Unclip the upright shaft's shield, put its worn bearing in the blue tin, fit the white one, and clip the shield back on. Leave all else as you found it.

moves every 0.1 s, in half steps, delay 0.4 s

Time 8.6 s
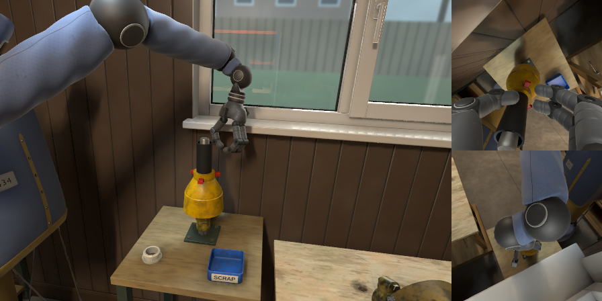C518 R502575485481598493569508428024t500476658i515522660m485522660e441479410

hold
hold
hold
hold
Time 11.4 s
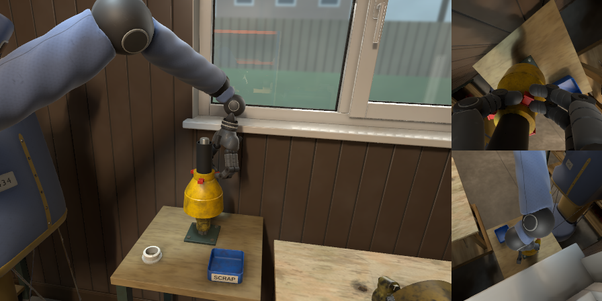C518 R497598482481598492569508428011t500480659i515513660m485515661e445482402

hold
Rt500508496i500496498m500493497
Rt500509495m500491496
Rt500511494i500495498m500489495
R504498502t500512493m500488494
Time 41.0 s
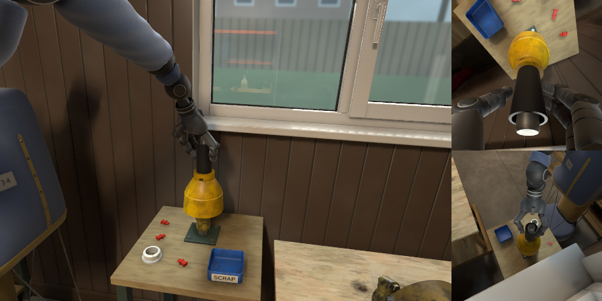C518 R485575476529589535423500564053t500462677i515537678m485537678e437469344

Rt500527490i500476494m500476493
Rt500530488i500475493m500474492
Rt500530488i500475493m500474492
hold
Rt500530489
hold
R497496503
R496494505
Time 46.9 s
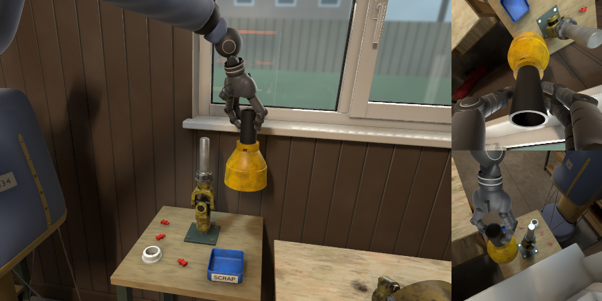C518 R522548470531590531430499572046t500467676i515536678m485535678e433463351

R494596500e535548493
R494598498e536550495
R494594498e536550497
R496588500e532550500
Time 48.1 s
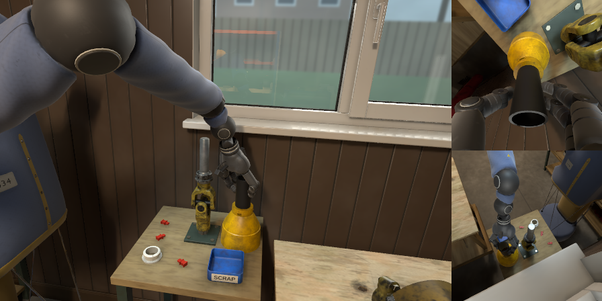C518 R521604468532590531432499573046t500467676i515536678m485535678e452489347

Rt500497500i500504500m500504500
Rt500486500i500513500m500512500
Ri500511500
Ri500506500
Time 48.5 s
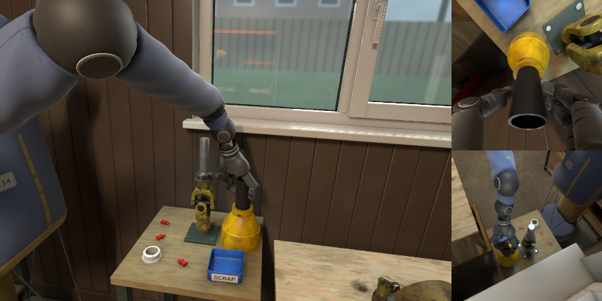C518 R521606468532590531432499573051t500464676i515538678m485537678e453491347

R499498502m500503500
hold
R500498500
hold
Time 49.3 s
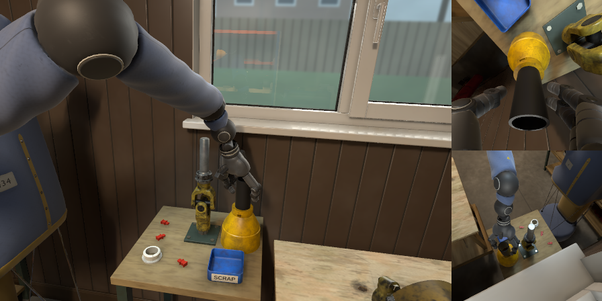C518 R521606467532590531432499574076t500450676i515549678m485549678e453491347

R469446475e475468466
R462452467500496500500e471470456
R445462454501494498500e467476437
R429472445503494499500e465482421
R417482449503494499500e464486423
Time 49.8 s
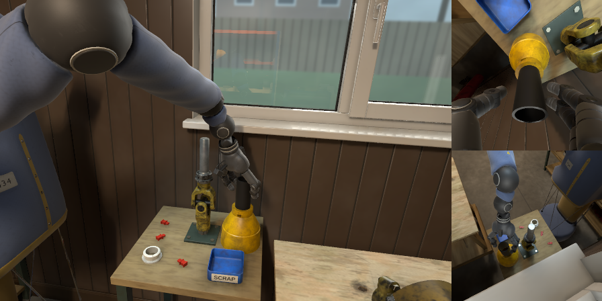C518 R520601465532590531432499574075t500451676i515548678m485548678e451488345

R407492462501494498500e469490438
R402500486501492498500e477492460
R399504509501492498500e487492484
R407508538501492498500e500492517
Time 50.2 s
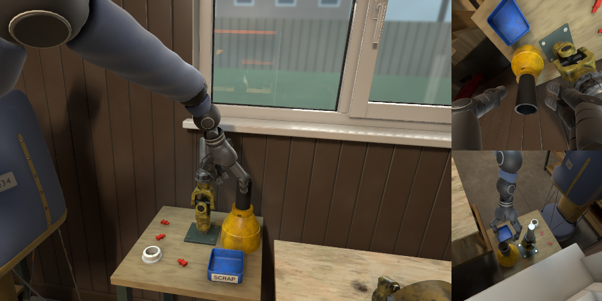C518 R508593455532589533430499571075t500451676i515548678m485548678e443481331

R424510560501494498500e510492543
R458510576500496500500e522498563
R493508581500496500500e528504570
R519504570e526510558
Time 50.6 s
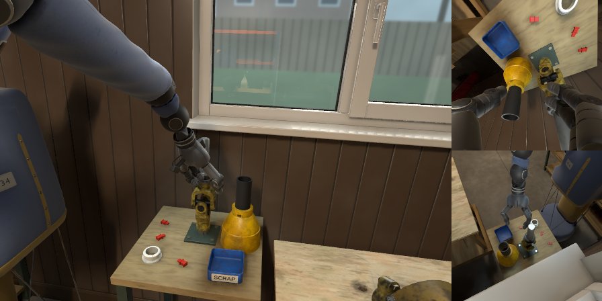C518 R487592451533587536426500567075t500451676i515548678m485548678e437478322

R531500556e521512543
R529498540
R522496531t500504500i500496500m500496500
R513496521t500505500i500495500m500495500
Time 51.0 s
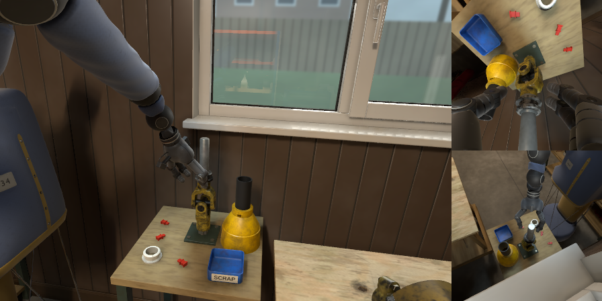C518 R477595467533587537424501565075t500451676i515548678m485548678e441476336

Rt500505500i500495500m500495500
Rt500505500i500495500m500495500
R499498502t500505500i500495500m500495500
Rt500499500i500495500m500495500
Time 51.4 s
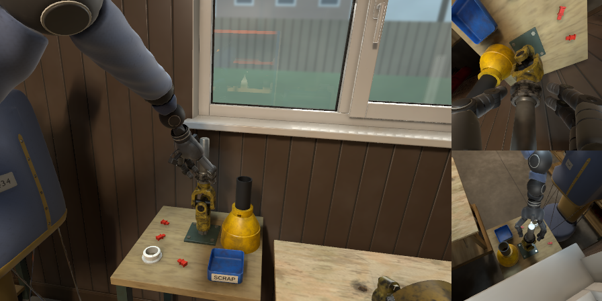C518 R484595476532587538424500565073t500452676i515547678m485547678e444478345

Ri500495500m500495500
Ri500495500m500495500
Ri500501500m500495500
Rm500495500
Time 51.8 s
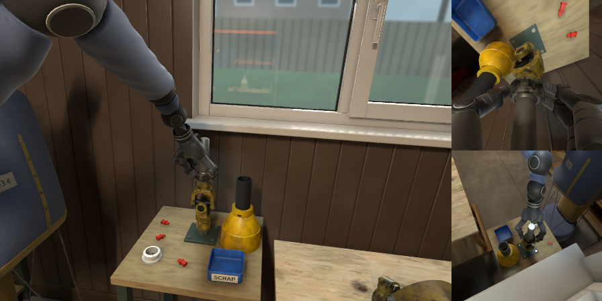C518 R484595477532587538424500565062t500457676i515541678m485541678e445478346

Rm500495500
Rm500495500
Rm500499500
Rt500512498i500490498m500491497
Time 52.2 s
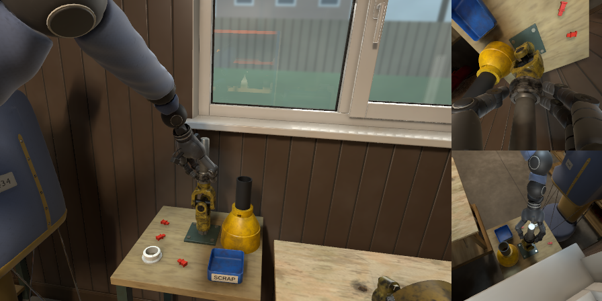C518 R484595477532587538424500565059t500455676i515539678m485535678e445478346

Rt500526494i500481496m500481494
Rt500534490i500474493m500474491
R497492501
R497486501t500533490i500472493m500472491
R497484501t500530490i500472492m500472490
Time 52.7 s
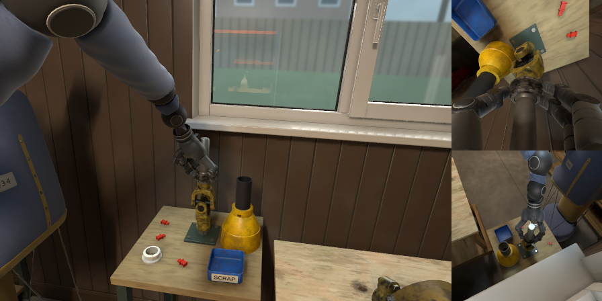C518 R484595477532587538424500564054t500458676i515538678m485531678e445478346

R497478501
R497476501
R497480501
R499464502e487484490
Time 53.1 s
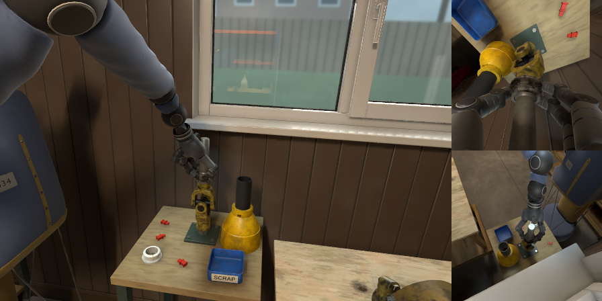C518 R484594477533587537423502564049t500462675i515537678m485529678e444477346

R499440502e477472488
R497416503e469464487
R497400503e463462485
R499394502e460460486
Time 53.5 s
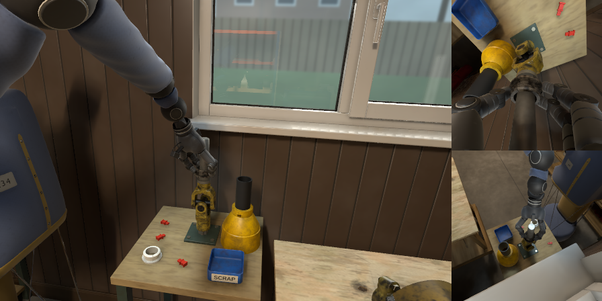C518 R484589477532587538424501564048t500462675i515536678m485528678e443476345

R503396499e460462486
R503410482e465470475
R508430460499502502500e469482459
R519472432496504505500e482498449
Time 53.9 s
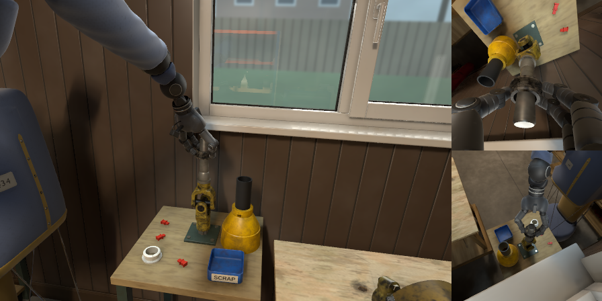C518 R484570477532587538424500564048t500462675i515536678m485528678e435468342

R528512416493506508500e495514448
R532546422493508508500e510526461
R532570437493508508500e521532476
R530582454493508508500e531534489
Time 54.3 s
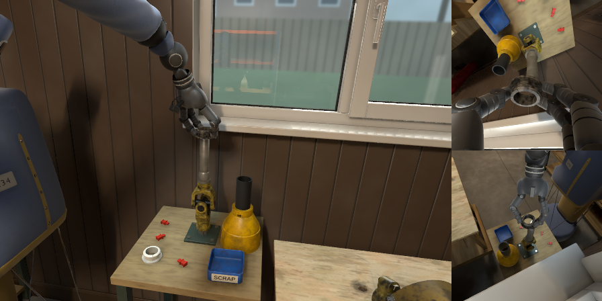C518 R486552470532587537424500565048t500462675i515536678m485528678e427460336

R526590463493508508500e536538497
R524594467491508505500e538540502
R523594466491508505500e538542502
R521592465493508506500e536544502
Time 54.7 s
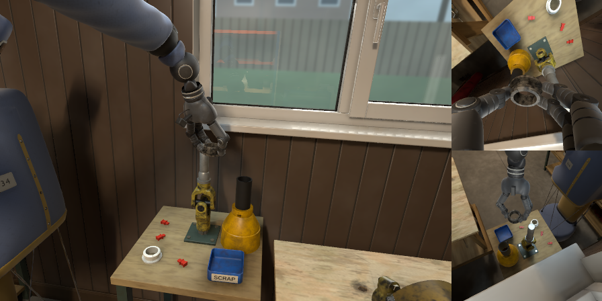C518 R493565453528591531428498569048t500462675i515536678m485528678e428465327

R519594464493506506500e537546500
R520592463493506506500e535546499
R520590461493508506500e533546498
R521590459491508505500e534550501
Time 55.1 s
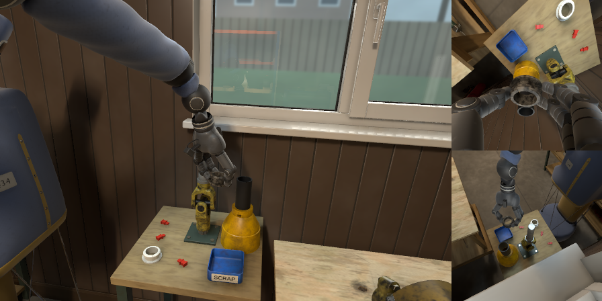C518 R499586445525594525432499574048t500462675i515536678m485528678e435473328

R523590460492508503500e533550503
R523588466494508504500e533550505
R520584472494506504500e533550509
R511570483495504502500e529544509
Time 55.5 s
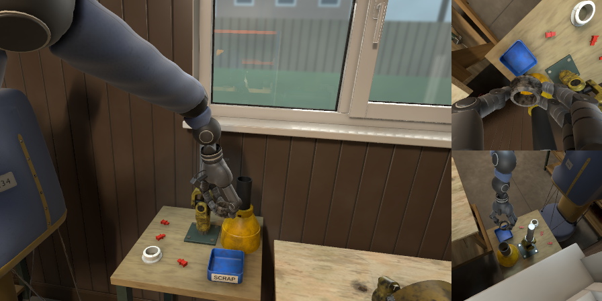C518 R504607436521596519436499577048t500462675i515536678m485528678e443483327

R502554494e521536506
R500528500
hold
R497496501500500500500
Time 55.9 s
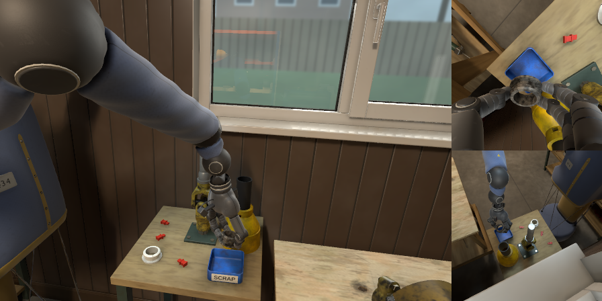C518 R509627428518597514440500580048t500462675i515536678m485528678e450493329

hold
R499498502
hold
hold
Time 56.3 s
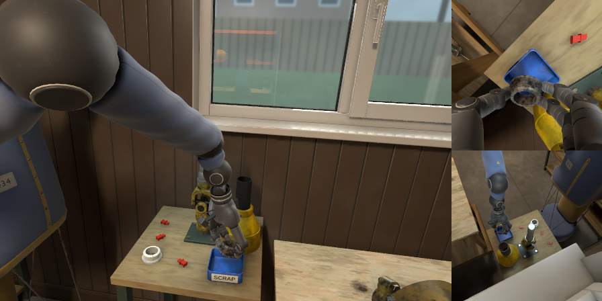C518 R509633428518597513441501580048t500462675i515536678m485528678e452498330

hold
R501518509500494500500
R503542514500490500500
R502552512
R500550506501496498500e517534505
R497542501e514528502
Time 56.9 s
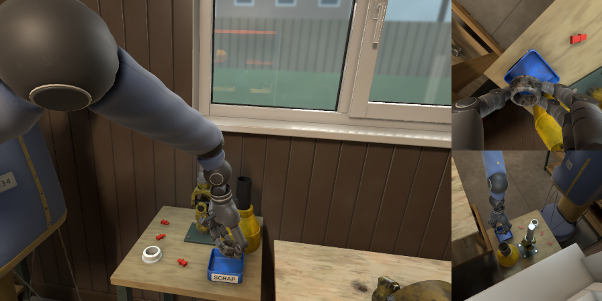C518 R509633428518597513440500580048t500462675i515536678m485528678e453498330

R497530501e512526498
R497524501e509522499
R499518502t500523494i500479495m500480494e506516500
Rt500508499i500493499m500493499
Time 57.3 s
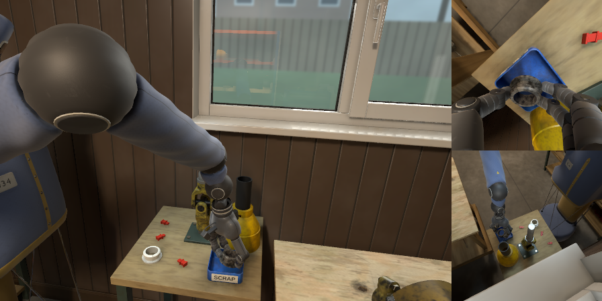C518 R510645430518597514436500577048t500462675i515536678m485528678e457505332

R497498503t500499500i500501500m500501500
R497494503500500500500t500498500i500502500m500502500
R497490501t500498500i500503500m500503500
R499488502t500497500i500504500m500504500
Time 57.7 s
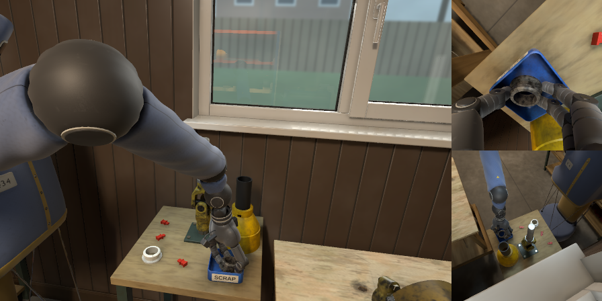C518 R510650429518597514436500577049t500461676i515536678m485528678e458509332

R499488502t500495500i500505500m500512500
Rt500494500i500503500
hold
Rt500496501
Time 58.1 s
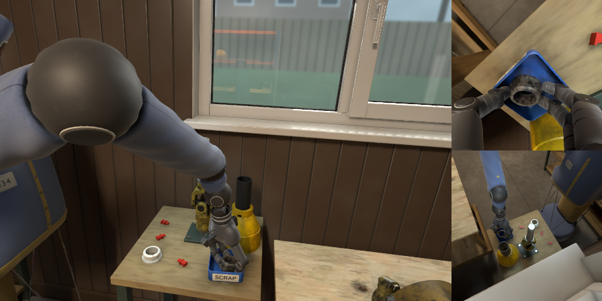C518 R510649430518597515436500577055t500458676i515539678m485532678e458508332

Rm500503500
R499494502
R499478502m500504500
R499460502m500504500
R497446501t500502500i500499500m500499500e485470494
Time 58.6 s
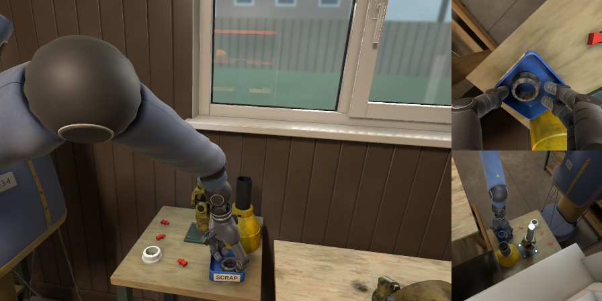C518 R510648430518597515436500577065t500454676i515542678m485540678e458508332

R493440501t500506500i500496500m500495500e481464492
R471438497500498500500t500504500i500499500m500498500e477464482
R444444494502492501500t500498500i500504500m500504500e471468465
R418458495506482502500t500494500i500509500m500509500e469476449
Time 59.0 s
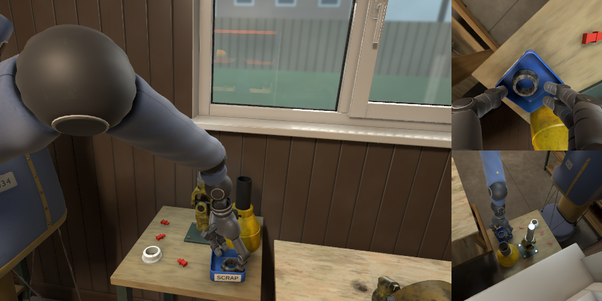C518 R510642430518597515436500577069t500451677i515542678m485544678e457505331

R400472496510474502500t500494500e469488438
R394480500512470503500e470498431
R393486504513468501500e473508435
R394496506513466501500e479518435
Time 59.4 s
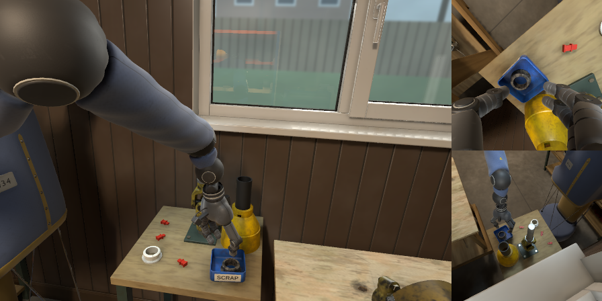C518 R501630429517597517433499574067t500454677i515543678m485543678e451496327

R393506504515466500500e481526436
R394516505515468500500e486534440
R396524505514468497500e491544447
R400534513514470497500e502554458
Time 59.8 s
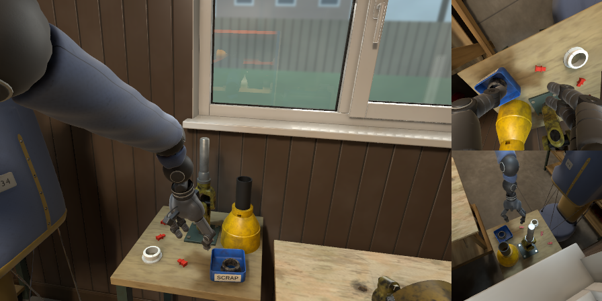C518 R478626429512595528418494556077t500449677i515549678m485549678e444494313

R411540518514472497500e511558468
R439542523512480498500e519556486
R469540522506488500500
R488524514
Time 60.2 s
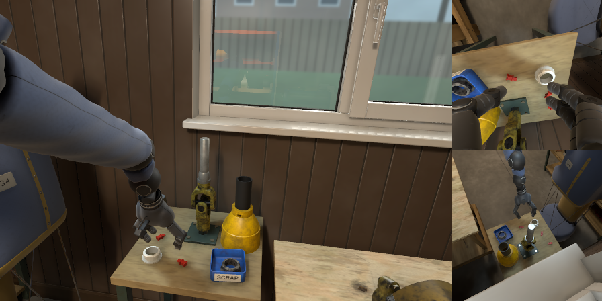C518 R455631430507591540406492534078t500449677i515549678m485549678e440500302

hold
R499498502
hold
hold
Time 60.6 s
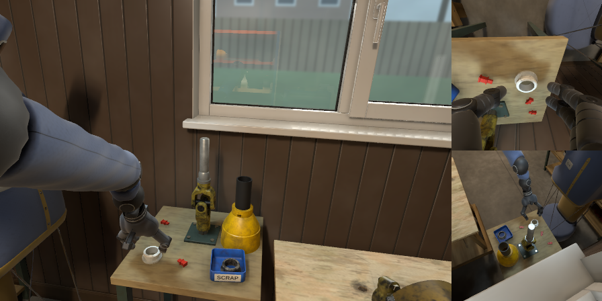C518 R444640435502588547403491521078t500449677i515549678m485549678e445510300

R501518513
R504536528501500498500t500501500i500499500m500499500
R505540530t500505500i500496500m500496500
R503534525t500501500i500499500m500499500e524528525
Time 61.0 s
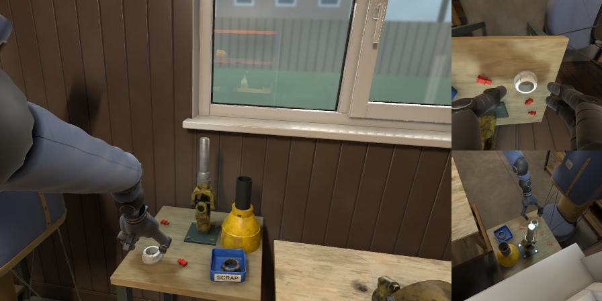C518 R444640435502588547403491521078t500449677i515549678m485549678e445511300

R499528519t500507499i500495500m500495500
R498522514t500504500
R498514510t500505500i500495500m500495500
R498506506t500505500i500495500m500495500
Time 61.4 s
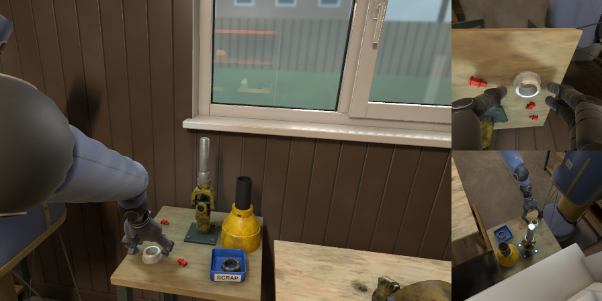C518 R445648440502588547403491521073t500452677i515547678m485548678e450517305

Rt500505500i500495500m500495500
Rt500505500i500495500m500495500
R499500502t500505500i500495500m500495500
Rt500505500i500495500m500495500
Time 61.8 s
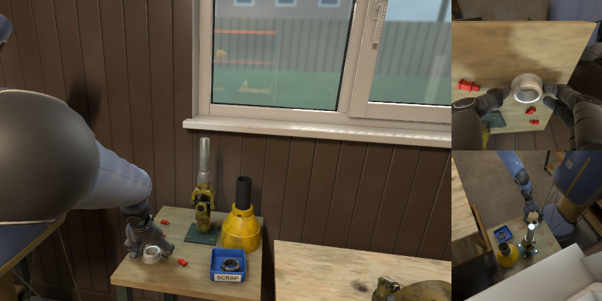C518 R445652442502588547403492521064t500456677i515543678m485543678e454521309

Rt500505500i500495500m500495500
Rt500505500i500495500m500495500
Rt500500499i500499500m500495500
Rt500506499i500496499m500496499
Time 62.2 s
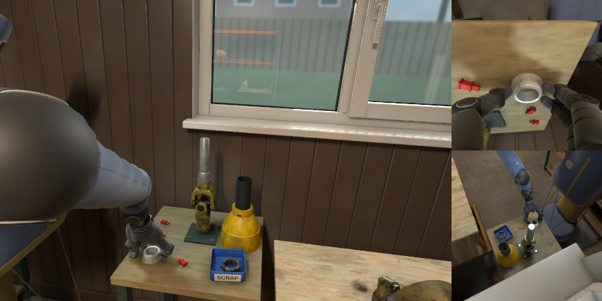C518 R445652442503588547402492521054t500461677i515538678m485537678e454521309

Rt500512497i500491498m500492498
Rt500517496i500487497m500489497
R499498502
R499486502t500516496i500487497m500487497
R499470502
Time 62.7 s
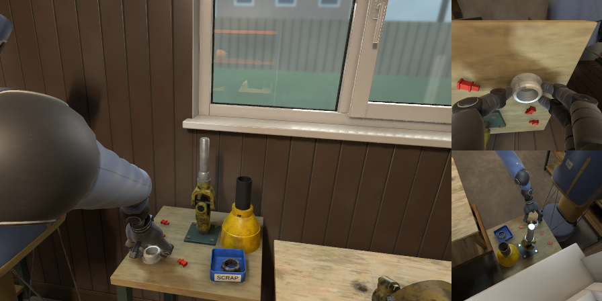C518 R445652442502588547403492521050t500463676i515536678m485534678e454521309

R499452502500502500500e481460492
R501438507498504499500
R514422519498508499500
R524410527499512502500e477436510
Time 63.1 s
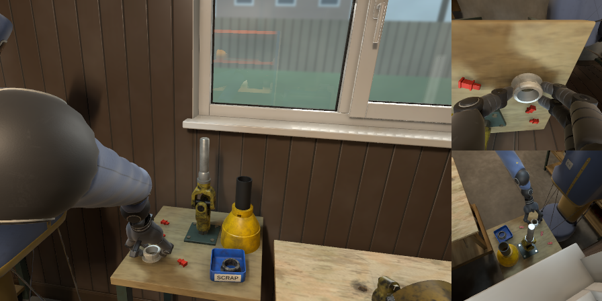C518 R445650442502588547403492521047t500465676i515535678m485534678e454520309

R529402529498514499500e473430513
R532400528498514499500e469432511
R531400525500512500500e465436505
R529400525500512500500e466440503
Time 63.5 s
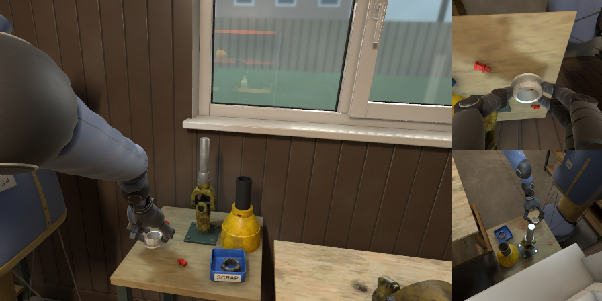C518 R447636445505588547404492525047t500465676i515535678m485534678e450509310

R530400523500512500500e466444503
R530400523500512500500e466446503
R528398522500512500500e464448505
R525398523501512498500e465452507
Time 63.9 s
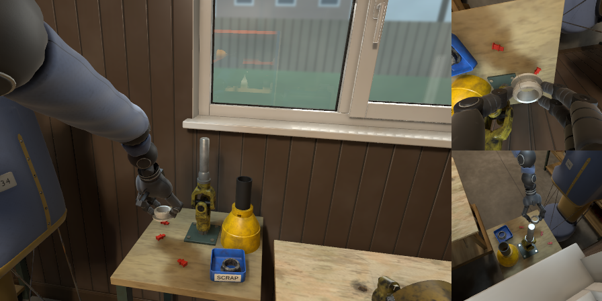C518 R454613450509589546407492535047t500465676i515535678m485534678e443493313

R525400523501512498500e467456508
R526398526500512500500e469456513
R525400528500514500500e471458518
R527400530501514498500e474460522
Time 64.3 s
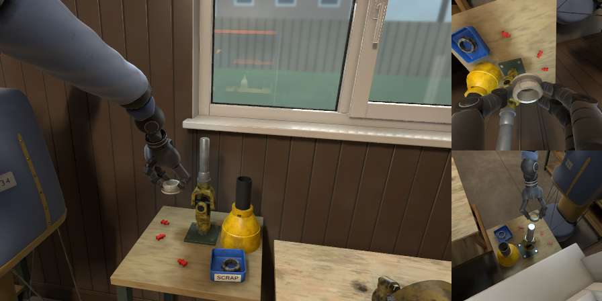C518 R461591455513588545410491544047t500465676i515535678m485534678e435480315

R532404537501514498500e478464528
R539412542501516498500e484468539
R551432551501516498500e499476551
R559454556501514498500e512486561
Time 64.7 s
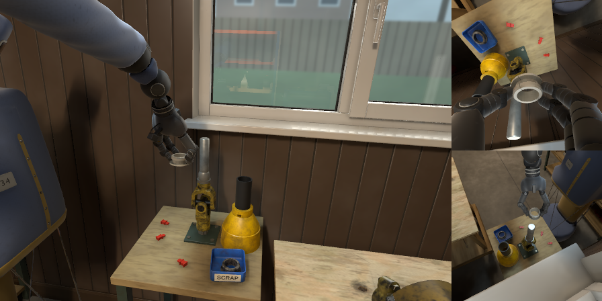C518 R467569460518588543415491552047t500465676i515535678m485534678e427469318

R554482554501510498500e520498556
R540498544e522506541
R520502525e516506519
Re507504503
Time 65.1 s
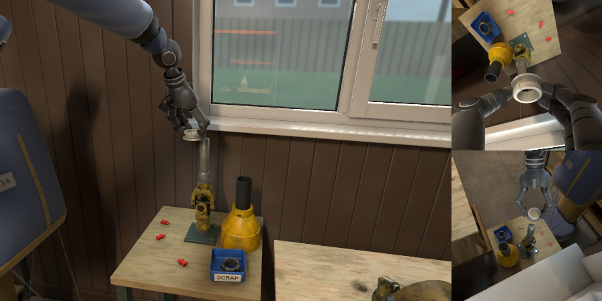C518 R478551469523588542422492562047t500465676i515535678m485534678e424461328

hold
hold
hold
hold
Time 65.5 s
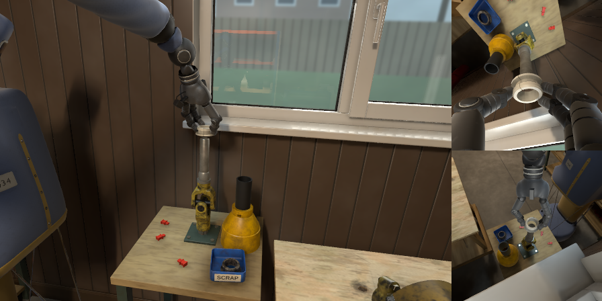C518 R485551477525588541424492564047t500465676i515535678m485534678e428461338

hold
hold
R497498503
hold
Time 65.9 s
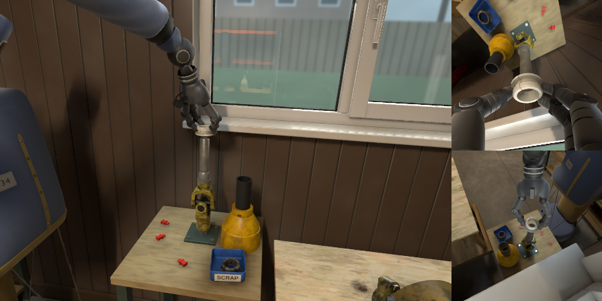C518 R485551477525588541424492564047t500465676i515535678m485534678e428461338

R497498503
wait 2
R497512501501500503500
R499526502503500503500
R501532503501500503500
R499530502e513514501
R497518503
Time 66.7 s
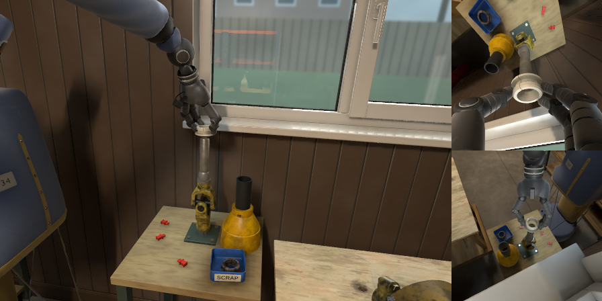C518 R485551477525588541424492564047t500465676i515535678m485534678e428461338

hold
hold
hold
R499528502
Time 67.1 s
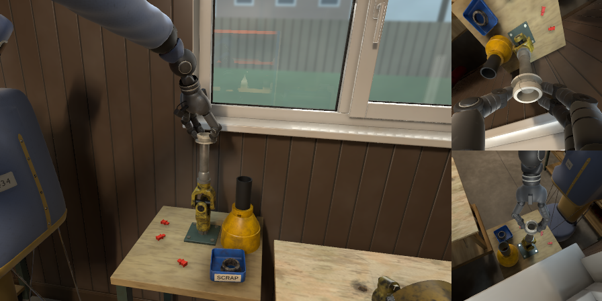C518 R485558477523588542424490564047t500465676i515535678m485534678e431464338

R497562501t500516496i500487497m500486496
R497586501e535538504
R497594503e536540506
R496586505e536542506
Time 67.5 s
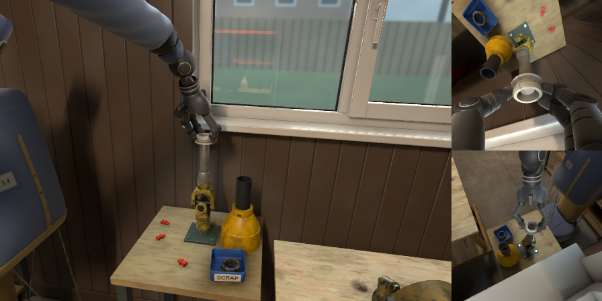C518 R485559477524588542424490564047t500465676i515535678m485534678e431464337

R496576500e533540505
R496554500e525530502
R497536503e519522501
R497528503e514518502
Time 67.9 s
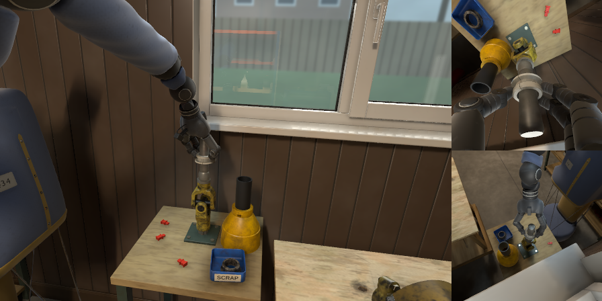C518 R485578477523588542424490564047t500465676i515535678m485533678e438472339

R497526501500500500500e513520499
R499526502503500503500e516524493
R499526502504500506500e518530488
R497532501504500506500
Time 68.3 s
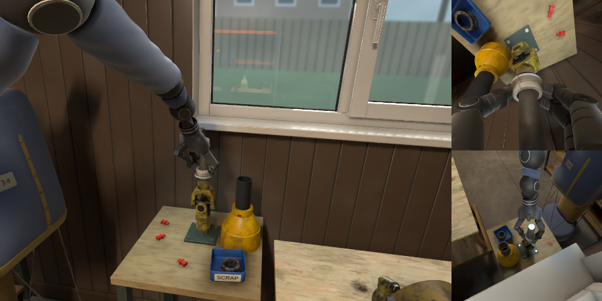C518 R485590477523588542424490564047t500465676i515535678m485533678e443478340

R497538503502500505500
R496538505
R494538504
hold
